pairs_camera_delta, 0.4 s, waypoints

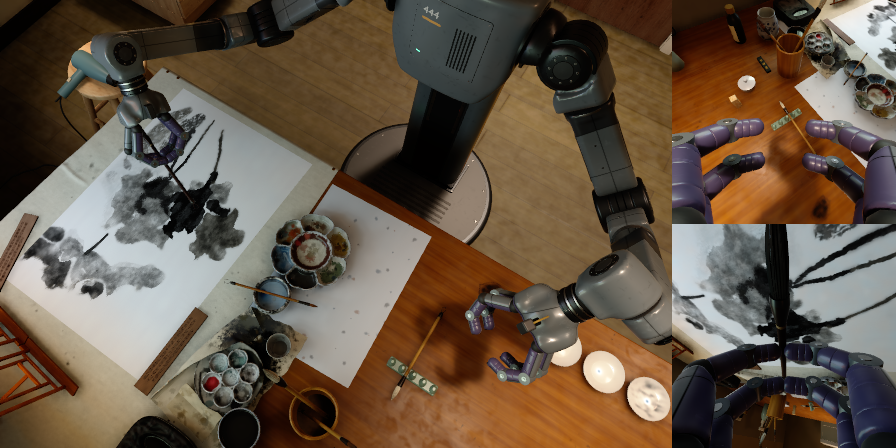R -415 -152 1201, 18 81 56, 75 -48 45, 2, tips 22 -11 156, 22 10 156, -22 7 157, -22 -7 157. L 275 224 905, -55 52 66, -38 -86 35, 45, tips 22 32 156, 22 -32 156, -22 -32 156, -22 32 156. Camera 1943, 0 -39 -92

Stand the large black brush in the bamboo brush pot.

R: position x=+81 y=+48 z=-104 rotation rx=-0.9 ry=-24.4 rz=-12.2 grip=-2 thumb thumb_x=+0 thumb_y=+2 thumb_z=-1 index index_x=+0 index_y=-3 index_z=-2 middle middle_x=+0 middle_y=-7 middle_z=-3 ring ring_x=+0 ring_y=+7 ring_z=-3 | L: position x=+0 y=+0 z=+0 grip=+1 thumb thumb_x=+0 thumb_y=+0 thumb_z=+1 index index_x=+0 index_y=+0 index_z=+0 middle middle_x=+0 middle_y=+0 middle_z=+0 ring ring_x=+0 ring_y=+0 ring_z=+0
